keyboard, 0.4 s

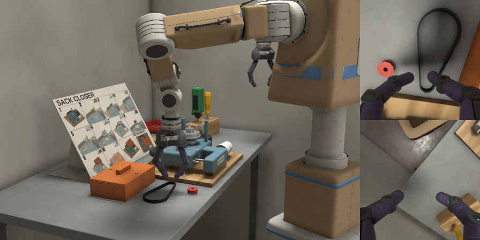R 329 265 1780, 0 100 0, -98 0 -22, 47, tips 0 -32 146, 0 32 147. L -28 472 1289, 0 100 0, -98 0 21, 18, tips 0 19 144, 0 -16 145. Base. Camera 512, 0 23 97, 100 0 0

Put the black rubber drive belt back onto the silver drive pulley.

L> d1 f19 w1 x18 thumb 0 -16 -7 index 0 26 -11
